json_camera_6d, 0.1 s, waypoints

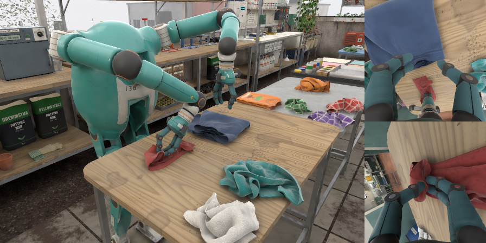R -81 110 970, -58 81 -8, 60 49 63, 0, tips 0 -8 142, 12 9 145, -12 9 145. L 179 -78 1102, 2 92 39, 52 33 -79, 49, tips 0 34 146, 12 -33 147, -12 -32 147. Base. Camera 1317, -1 -92 -39
{"right": {"position": [-0.081, 0.110, 0.970], "rotation": [-0.550, -0.316, 0.773, 0.600, 0.494, 0.629], "gripper": 0.000, "thumb": [0.000, -0.008, 0.142], "index": [0.012, 0.009, 0.145], "middle": [-0.012, 0.009, 0.145]}, "left": {"position": [0.179, -0.078, 1.102], "rotation": [0.853, -0.217, 0.474, 0.522, 0.329, -0.787], "gripper": 0.049, "thumb": [0.000, 0.034, 0.146], "index": [0.012, -0.033, 0.147], "middle": [-0.012, -0.032, 0.147]}, "base": [0.000, 0.000, 0.000]}

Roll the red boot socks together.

{"right": {"position": [-0.079, 0.109, 0.972], "rotation": [-0.557, -0.316, 0.768, 0.625, 0.450, 0.638], "gripper": 0.000, "thumb": [0.000, 0.008, 0.134], "index": [0.012, -0.006, 0.138], "middle": [-0.012, -0.005, 0.138]}, "left": {"position": [0.178, -0.079, 1.103], "rotation": [0.853, -0.217, 0.474, 0.522, 0.329, -0.787], "gripper": 0.049, "thumb": [0.000, 0.033, 0.146], "index": [0.012, -0.033, 0.147], "middle": [-0.012, -0.033, 0.147]}, "base": [0.000, 0.000, 0.000]}
